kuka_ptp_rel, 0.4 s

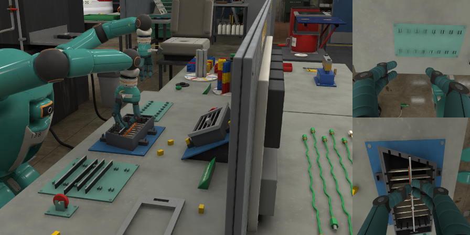R joints 133 47 -91 90 -65 86 69, 498 -39 67, -10 -1 -100, -100 1 10, 0, tips 0 -6 145, 12 7 147, -12 8 146. L joints 118 105 -71 107 -70 102 -59, 435 400 143, 0 0 -100, -3 -100 0, 60, tips 0 39 145, 12 -38 147, -12 -38 147. Torso joints 372. Base. Camera 972 -1312 554, -21 92 -32, 97 22 0

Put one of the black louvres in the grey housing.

R: PTP_REL {A1 -0.78, A2 -0.14, A3 -0.32, A4 0.42, A5 -0.70, A6 -0.87, A7 0.23}
R: SET_thumb({thumb_x 0.0, thumb_y -17.7, thumb_z 11.7})
R: SET_index({index_x 0.0, index_y 14.9, index_z 8.9})
R: SET_middle({middle_x 0.0, middle_y 13.3, middle_z 7.7})
L: GRIP(60.1)
